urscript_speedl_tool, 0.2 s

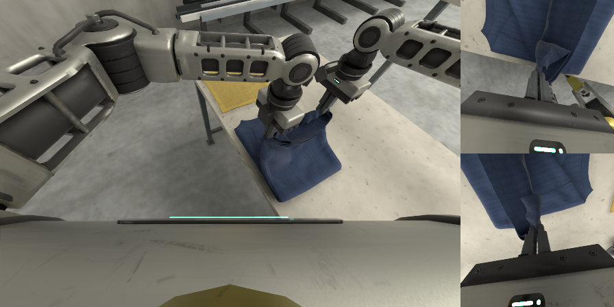R 293 365 357, 0 100 0, -46 0 89, 5. L 112 365 262, 0 100 0, 47 0 -88, 2. Base. Head 0 62. Camera 1338, 0 88 47, 100 0 0

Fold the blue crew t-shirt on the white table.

speedl(in_tool([-0.001, -0.022, 0.001, 0.00, 0.00, 0.04]), a=5) # right
rq_move(240) # right
speedl(in_tool([0.005, 0.018, 0.000, 0.00, 0.00, 0.03]), a=5) # left
rq_move(255) # left
set_base([0.002, 0.000, 0.00])
set_head([0.00, 0.00])
